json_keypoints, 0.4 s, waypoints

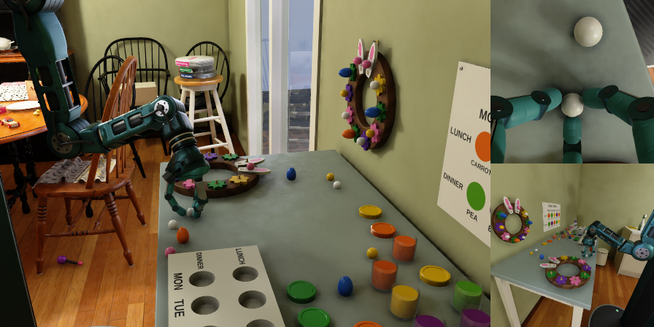R 318 -239 18, 0 0 -100, -17 99 0, 24, tips 0 -21 152, 17 10 152, -18 10 152. Base. Camera -44 -1158 521, 45 81 -37, 87 -50 -2
{"arm": {"points": [318.6, -239.2, 137.6, 322.1, -261.2, 17.6, 314.5, -217.7, 17.6], "thumb": [0.0, -20.7, 152.2], "index": [17.3, 10.0, 152.2], "middle": [-17.8, 10.3, 152.4]}, "base": [0.0, 0.0, 0.000]}

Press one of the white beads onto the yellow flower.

{"arm": {"points": [318.8, -239.2, 137.6, 320.5, -250.8, 17.7, 316.6, -228.1, 17.6], "thumb": [0.0, -14.6, 152.2], "index": [11.5, 7.0, 152.3], "middle": [-12.0, 6.2, 152.5]}}
